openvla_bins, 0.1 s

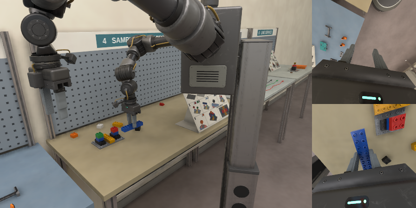R -131 112 1148, 4 95 32, -69 -21 69, 31. L -270 21 564, 2 95 32, 83 17 -54, 54. Base. Camera 575, -3 -95 -32

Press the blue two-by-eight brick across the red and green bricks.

106 125 127 129 126 127 1 128 128 128 128 128 128 124 128 128 128
